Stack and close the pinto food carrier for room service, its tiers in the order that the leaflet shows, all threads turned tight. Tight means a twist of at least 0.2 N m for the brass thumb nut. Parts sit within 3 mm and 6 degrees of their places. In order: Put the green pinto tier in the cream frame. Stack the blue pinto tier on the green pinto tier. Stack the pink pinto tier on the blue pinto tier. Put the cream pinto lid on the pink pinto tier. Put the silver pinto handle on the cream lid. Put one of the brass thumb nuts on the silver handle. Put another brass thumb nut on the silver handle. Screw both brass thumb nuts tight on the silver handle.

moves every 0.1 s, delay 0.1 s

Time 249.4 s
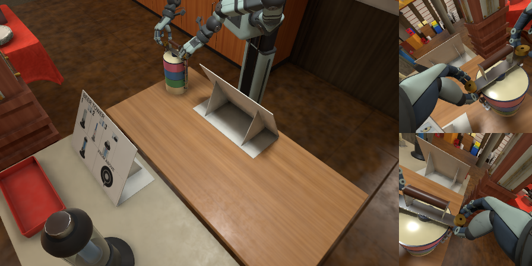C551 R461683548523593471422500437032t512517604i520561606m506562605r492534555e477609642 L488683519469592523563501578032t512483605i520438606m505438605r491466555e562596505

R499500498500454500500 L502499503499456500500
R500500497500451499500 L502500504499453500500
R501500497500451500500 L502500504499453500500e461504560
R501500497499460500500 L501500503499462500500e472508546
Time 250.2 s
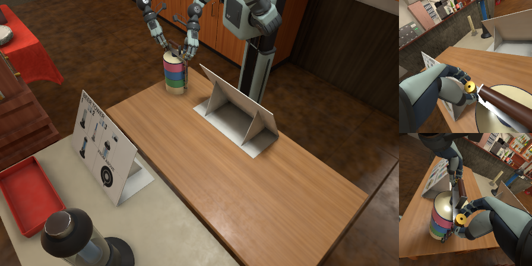C551 R460683547537593507520499402032t512517604i520561606m506562605r492534555e473619628 L488682520465592485466503594032t512483605i520438606m505438605r492466555e540595541

hold
hold
L501500500
R501500499
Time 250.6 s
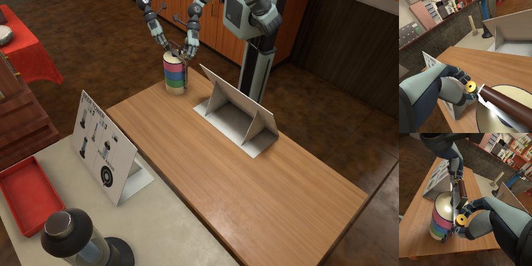C551 R461683547537593507520499402032t512517604i520561606m506562605r492534555e473619628 L488682520465592485466503594032t512483605i520438606m505438605r492466555e540595541

R502500498
hold
hold
hold
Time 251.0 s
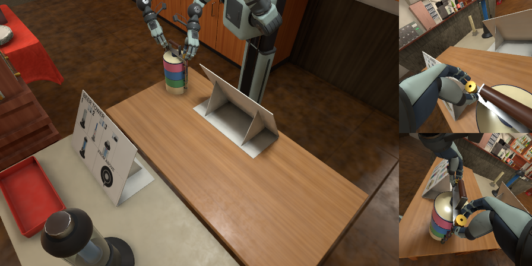C551 R461683547537593507520499402032t512517604i520561606m506562605r492534555e473619628 L488682520465592485467503594032t512483605i520438606m505438605r492466555e540595541

Rt500503500i500496500m500497500 L501499501501500501500t500495500i500505500m500503501
R501500500501500501500t500504500i500494500m500495500 L500500501502500501500t500494500i500506500m500504501
Rt500504500i500494500m500495500 L501500500t500494500i500506500m500505500
R501499499t500504500i500494500m500495500 L502500498t500494500i500506500m500506500
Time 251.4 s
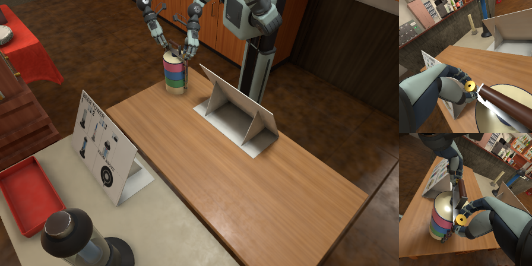C551 R461683547537593508520500402025t512520604i520556606m506557605r492534555e473619627 L487682520464592486466501594022t512478605i520443606m505442606r492466555e540595540

R501499499t500499500i500494500m500495500 Lt500495500i500506500m500506500
R502499499i500494500m500495500 Lt500500499i500502500m500506500
Ri500497500m500495500 Lt501493498i499504499m500502499
Ri499500499m500495500 Lt502485496i499507498m499505497r500500499
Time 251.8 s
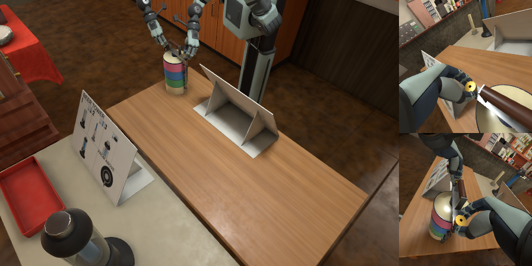C551 R461683546536593508520500402021t512518604i520551606m506552605r492534555e473619627 L488682520464592486466501594019t512478605i520446606m506446606r492466555e540595540

Rt501504500i499496499m500499500 Lt502477493i499510497m499508496r500500497
Rt501512498i499493498m499496498r500500499 L501499500t502476492i499511496m499509496
Rt502519495i499489497m499493496r500500497 Li498511496
R501499500500502500500t502521494i498489496m499491495 L501499499500502500500r500500498
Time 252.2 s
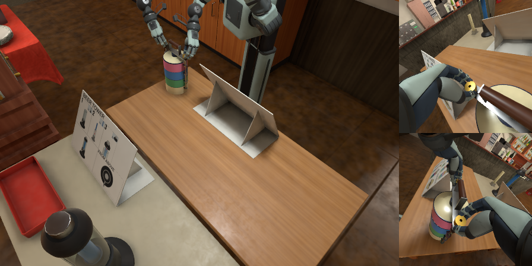C551 R461683546536593508520500402018t512520604i520550606m505551605r492534554e473619627 L488683520464592487466501594017t512476605i520447606m504447605r492466552e540595540

R501499501500511500500i497488496m500491496 L501499499500510500500r500500498
R501499502500522500500t503520494r500500498 L502499498500521500500r500500498
R501499503500536500500i498487495r500500498 L502500497501534500500t502481494i499510497m501507497r500500498
R501499503500546500500r500500498 L501500497501543500500t502484495i499509497m501505498r500500498
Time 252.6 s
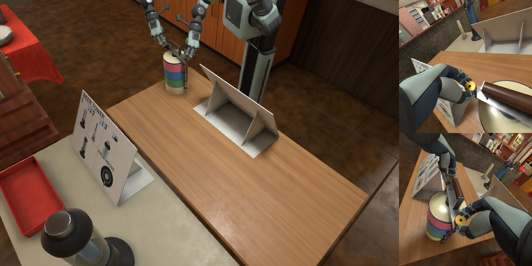C551 R460683546537593495486500401016t511521604i520550606m506550605r492534551e473616636 L487683520462593499498500600017t512476605i520446606m505447605r492466550e547591533

R501499503500547500500 L501500497501545500500t501482494i499510497m500506498r500499498
R502499503500546500500m499491496r500500498 L500500498501545500500t501479493i498512496m500508497
R502499503500545500500e511484494 L499500499500544501500t500478492r500499499
R503499502500545501500t506520495r500501498 L498500500500543501500t500480493m500506498r500499499
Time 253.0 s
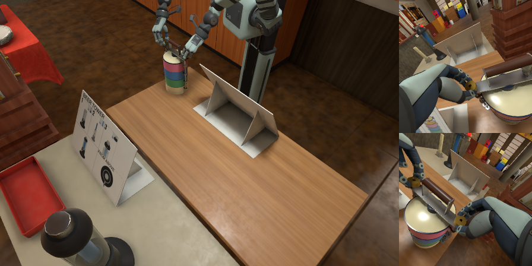C551 R460683547525593472425501434016t510521604i522549606m505550605r492534549e478608640 L487683519469592524561500579016t513475605i520446606m505447604r492465548e565594507

R503499502500545501500 L498499501500543501500t501480493
R504499502499546500500 L498499502500546501500t502479493i498513496m500507498r500499499e530539455
R504499501499543500500t508520494r500501499 L498499502500543501500
R503499501500535500500 L498499502500535501500
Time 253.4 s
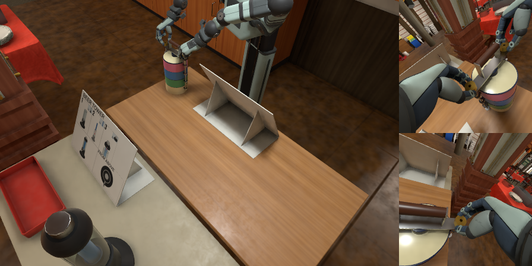C551 R460683547502593463400500496016t510521604i521548605m505551605r492535548e488600622 L487683518489592538596500527016t515476605i520445606m505448604r492464547e577608488

R502499502500524500500m499489495 L499498504499523501500t498478492m500506498
R502499503499512500500 L500498505499511500500
Lt495481493i498512496m500505499
Lt496480492m501506498
